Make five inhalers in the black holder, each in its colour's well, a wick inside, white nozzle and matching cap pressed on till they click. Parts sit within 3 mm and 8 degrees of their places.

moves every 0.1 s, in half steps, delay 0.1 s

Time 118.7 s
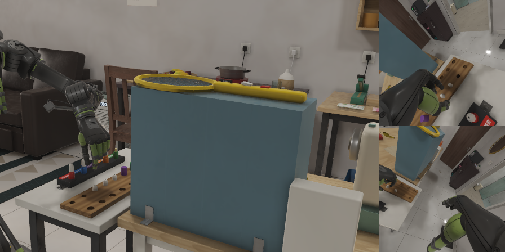C516 R376564501499600500581501441096t515488623i521606624m504606625r487607622l472604602e301546472 L433617536500600500435500576016t515475624i515431625m506457573r490459563l478460558e407584628

L518526459r500500502l501500501
L511522474m500500501r500500502
L507516487
L503510496r500501501
hold
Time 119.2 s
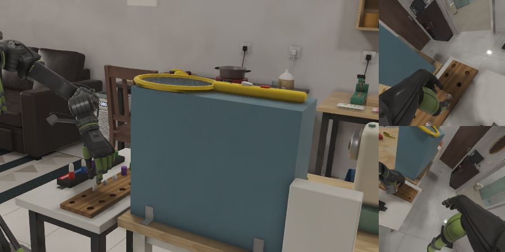C516 R376564501499600500581501441096t515488623i521606624m504606625r487607622l472604602e301546472 L437623529500600499435501576016t515475624i515431625m506457574r490459566l479460559e405585622

L500500502
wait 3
L498498502
hold
hold
L498514502t500495500i500505500
L498526502500502500500t500495499i500504499m500500499r500500499
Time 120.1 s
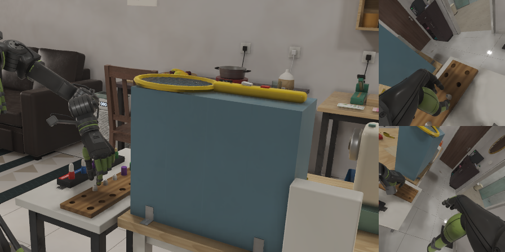C516 R376564501499600500581501441096t515488623i521606624m504606625r487607622l472604602e301546472 L437623529501600499435501576016t515475624i515431625m506457574r490460566l479460559e405586622

L498526502t500496500i500504500m500499500r500499500
L500514502t500497499i500503499m500500499
L500506502t500499500i500501500m500500501r500500501
Lt500497499i500503499m500501500r500500499
Lt500502501i500498501m500500501r500501500
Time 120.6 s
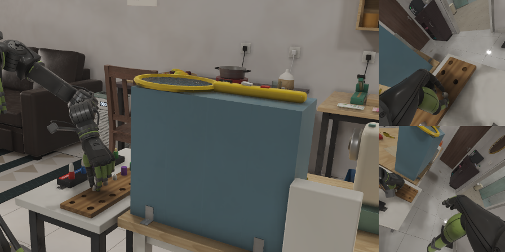C516 R376564501499600500581501441096t515488623i521606624m504606625r487607622l472604602e301546472 L437629529501600499436501577008t515470624i516437625m506457574r490460566l479460559e404587622

Lt500498500i500502500m500500499r500500499l500500499
Lt500498501i500502501m500499500r500500501l500501500
Lt500496500i500504500
Lt500496500i500504500m500500501
Lt500495500i501505500
Lt499500500i500502500
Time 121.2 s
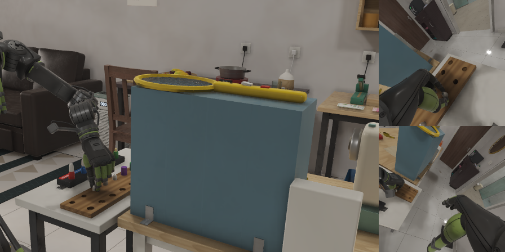C516 R376564501499600500581501441096t515488623i521606624m504606625r487607622l472604602e301546472 L437629529501600499436501577004t515467624i516440626m507456574r490460566l479461559e404587622

Lt500496499i501504499m500500499r500500499
Lt501493497i501507497m500500497r500500497l501500497
hold
Lt501492498i501508498m500500497r500500497
Lm500500497r500500497l500500497
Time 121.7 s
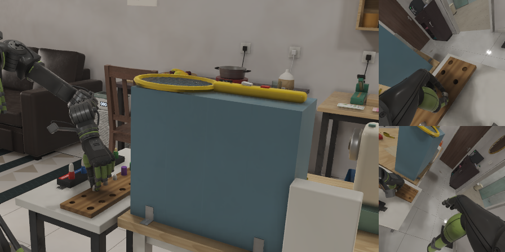C516 R376564501499600500581501441096t515488623i521606624m504606625r487607622l472604602e301546472 L437629529501600499436501577002t515466624i516441625m507456572r490460564l479461557e404587622

Lm500500497r500500497
Lm500500497r500500497
L498496500m500500497r500500497l500499498
L498486502
L498474508m500500497r500499498
